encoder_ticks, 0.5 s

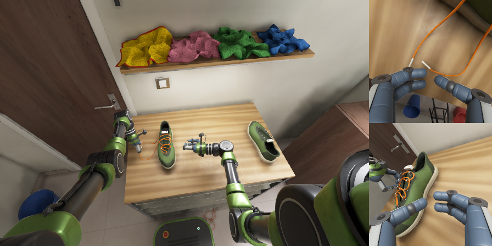R joints 9 -1 82 84 -85 31, 554 -90 980, 64 58 -50, 42 -81 -41, 10, tips 0 -14 130, 12 13 131, -12 13 131. L joints 2 39 36 13 -113 14, 606 205 916, 1 -6 -100, -96 -28 0, 13, tips 0 16 130, 12 -15 130, -12 -14 131. Torso joints 790. Base. Camera 108 -11 1787, 59 -9 -80, -15 -99 0
2151,2034,2980,3007,1082,2399,10,0,-14,130,12,13,131,-12,13,131,2067,2495,2455,2197,761,2211,13,0,16,130,12,-15,130,-12,-14,131,790,0,0,2048

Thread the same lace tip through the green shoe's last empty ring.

2151,2034,2980,3007,1082,2399,10,0,-14,130,12,14,131,-12,14,131,2125,2324,2759,2487,904,2890,14,0,16,130,12,-15,130,-12,-15,131,790,0,0,2048
